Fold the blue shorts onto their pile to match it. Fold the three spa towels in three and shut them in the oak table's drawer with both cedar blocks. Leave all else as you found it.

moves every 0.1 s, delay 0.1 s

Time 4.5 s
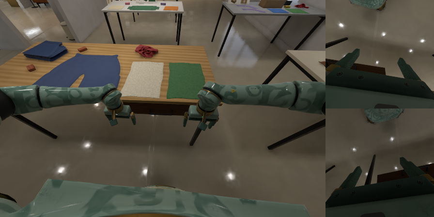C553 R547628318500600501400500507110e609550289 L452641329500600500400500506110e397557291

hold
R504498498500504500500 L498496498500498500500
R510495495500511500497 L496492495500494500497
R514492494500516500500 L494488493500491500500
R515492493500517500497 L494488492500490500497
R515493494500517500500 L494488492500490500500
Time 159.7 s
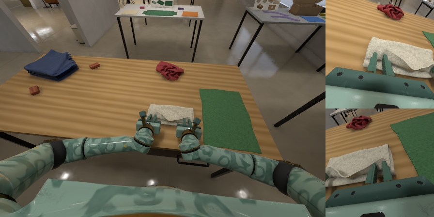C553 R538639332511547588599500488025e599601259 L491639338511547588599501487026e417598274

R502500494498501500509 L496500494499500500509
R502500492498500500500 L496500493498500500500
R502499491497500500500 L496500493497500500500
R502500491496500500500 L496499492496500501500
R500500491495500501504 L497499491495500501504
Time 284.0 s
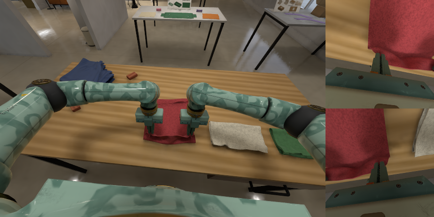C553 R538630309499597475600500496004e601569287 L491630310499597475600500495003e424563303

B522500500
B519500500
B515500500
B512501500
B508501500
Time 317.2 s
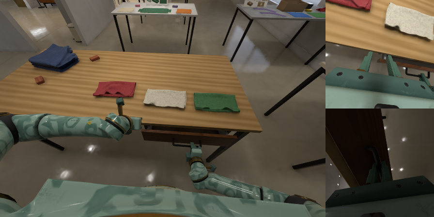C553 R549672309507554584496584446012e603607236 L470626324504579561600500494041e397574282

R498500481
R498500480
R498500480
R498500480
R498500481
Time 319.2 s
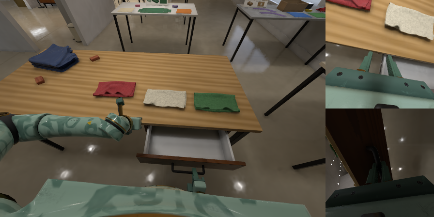C553 R547672275507554584496584446012e604607215 L470626324504579561600500494041e397574282

hold
hold
hold
R497499494
R497499492
R497499491
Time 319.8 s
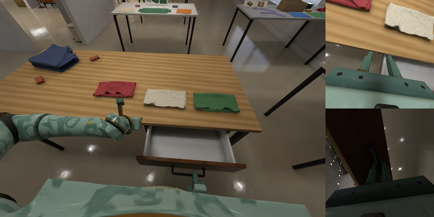C553 R546672274507554584497584446012e604606214 L470626324504579561600500494041e397574282

R497499491
R497499491
R497499490
R497499490
R497499490
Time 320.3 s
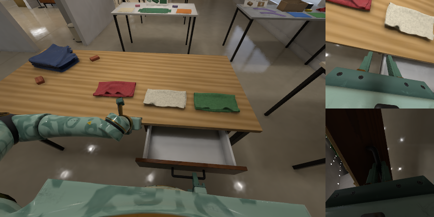C553 R546672271507554584497584446012e604606213 L470626324504579561600500494041e397574282

R497499491
R497499491
R497499490
R497499490
R497499490
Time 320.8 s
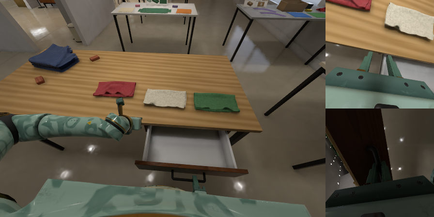C553 R546672267507554584497584446012e604606211 L470626324504579561600500494041e397574282

R497499491
R497499491
R497499490
R497499490
R497499490
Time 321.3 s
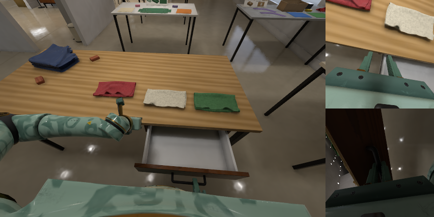C553 R546672264507554584497584446012e604606209 L470626324504579561600500494041e397574282

R497499490
R497499490
R497499491
R497499491
R497499490
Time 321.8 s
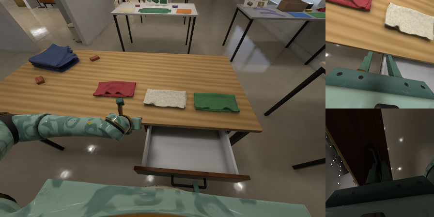C553 R546672262507554584497584446012e604605207 L470626324504579561600500494041e397574282

R497499490
R497499490
R498499492
R498499494
hold
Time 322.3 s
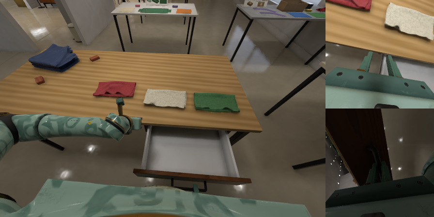C553 R546672259507554584497584446012e603605206 L470626324504579561600500494041e397574282

hold
R498499496499500501510 L500499499500500500503
R498498495499500501518e501500502 L500499499500500500506
R498497495
R501498497 L500500500
R501497494
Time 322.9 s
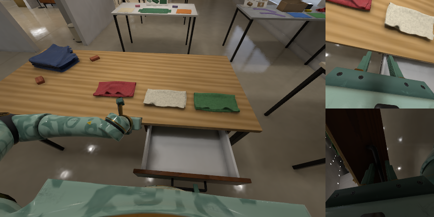C553 R545672258506555583496584445030e604605207 L470626324504579561600500494047e397574283

R502494491
R503491491
R505489492
R506487495498500501500 L500500501
R508485498495500501503
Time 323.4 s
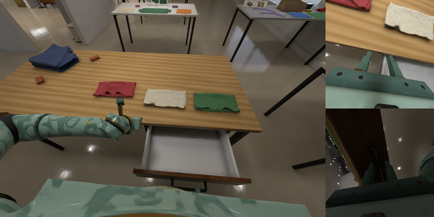C553 R547668254506555583496583445030e606603204 L470626324504579561600500494047e397574283

R510482500493500501500 L501500501
R511480502493500501500 L501500501
R512479504493501501500 L501499502499500500500
R512479506494501501504 L501499503
R512478510496500500500 L501500504499500500500
